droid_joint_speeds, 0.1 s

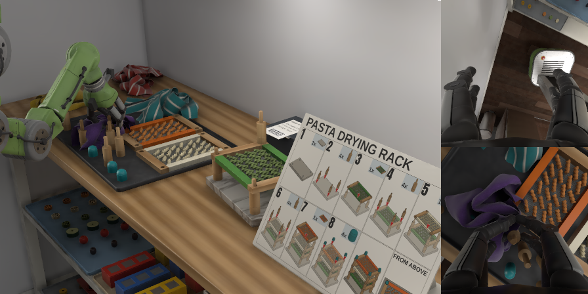R joints -15 -14 63 70 142 114 -128, 566 -69 63, 41 11 -91, 26 -97 0, 0, tips 18 -4 146, 18 8 146, -18 17 146, -18 -19 146. L joints 55 -50 88 79 105 165 140, 246 437 68, 0 0 -100, 0 -100 0, 126, tips 18 74 147, 18 -74 147, -18 -74 147, -18 74 147. Torso joints 699. Base. Camera -744 -1438 803, 73 55 -41, 58 -81 -5

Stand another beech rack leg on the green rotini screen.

[0.00, 0.02, 0.17, -0.03, -0.12, 0.23, -0.12, 1.00, 0.000, 0.000, 0.000, 0.000, 0.000, 0.000, 0.000, 0.000, 0.000, 0.000, 0.000, 0.000, 0.00, 0.00, 0.00, 0.00, 0.00, 0.00, 0.00, 0.00, 0.000, 0.000, 0.000, 0.000, 0.000, 0.000, 0.000, 0.000, 0.000, 0.000, 0.000, 0.000, 0.000, 0.000, 0.000, 0.00]
